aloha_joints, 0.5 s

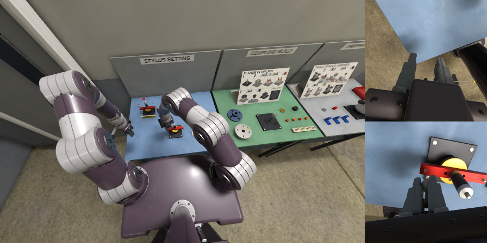R joints -33 59 24 70 0 28 -168, 440 62 977, -1 0 -100, 36 -93 0, 13. L joints 19 25 32 107 0 15 -54, 373 297 1081, 1 0 -100, -56 -83 0, 34. Torso joints 933. Base. Camera 11 -5 1792, 50 -5 -86, -11 -99 0
[0.333, 0.435, 0.566, 1.865, 0.002, 0.267, -0.934, 0.36, -0.583, 1.024, 0.414, 1.222, 0.004, 0.484, -2.933, 0.14, 0.933, 0.000, 0.000, 0.000]

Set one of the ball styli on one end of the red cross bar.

[0.334, 0.435, 0.565, 1.864, 0.002, 0.268, -0.935, 0.36, -0.580, 1.095, 0.386, 1.151, -0.008, 0.508, -2.915, 0.00, 0.933, 0.000, 0.000, 0.000]
